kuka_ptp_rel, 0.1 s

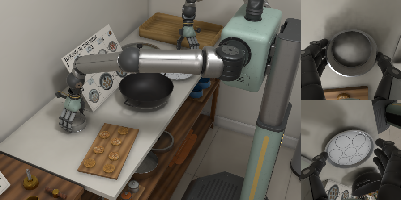R joints 112 66 -126 104 -68 21 -29, 456 -360 100, -11 27 -96, -90 39 21, 104, tips 0 -61 145, 23 60 146, 0 60 146, -23 60 146. L joints 94 29 -130 51 -51 21 -148, 713 373 33, 17 0 -99, 1 -100 0, 106, tips 0 64 145, 23 -55 147, 0 -59 146, -23 -56 147. Torso joints 746. Base. Camera -202 1440 1150, 35 -72 -59, -89 -45 1

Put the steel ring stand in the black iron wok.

R: GRIP(104.4)
L: GRIP(91.4)
L: SET_thumb({thumb_x 0.0, thumb_y -6.5, thumb_z 1.3})
L: SET_index({index_x 0.0, index_y 3.2, index_z 1.0})
L: SET_middle({middle_x 0.0, middle_y 3.1, middle_z 0.8})
L: SET_ring({ring_x 0.0, ring_y 2.7, ring_z 0.9})
